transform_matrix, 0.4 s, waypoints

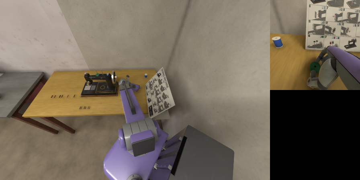R 386 -483 812, 17 -50 -85, -95 -30 -1, 10, tips 17 26 104, 17 69 105, 7 33 78, -8 29 71, -16 30 61. Base. Head -55 52. Camera -1 108 1669, 35 -50 -79, -82 -58 0
matrix: 0.245 -0.955 0.168 0.386 -0.811 -0.296 -0.504 -0.483 0.531 -0.013 -0.847 0.812; gripper: 0.010; thumb: 0.017 0.026 0.104; index: 0.017 0.069 0.105; middle: 0.007 0.033 0.078; ring: -0.008 0.029 0.071; little: -0.016 0.030 0.061
base: 0.000 0.000 0.000
head: -0.958 0.908

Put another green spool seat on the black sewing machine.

matrix: 0.244 -0.955 0.168 0.386 -0.811 -0.296 -0.505 -0.483 0.532 -0.013 -0.847 0.824; gripper: 0.000; thumb: 0.017 0.029 0.103; index: 0.018 0.064 0.104; middle: 0.007 0.032 0.073; ring: -0.008 0.028 0.066; little: -0.016 0.031 0.059
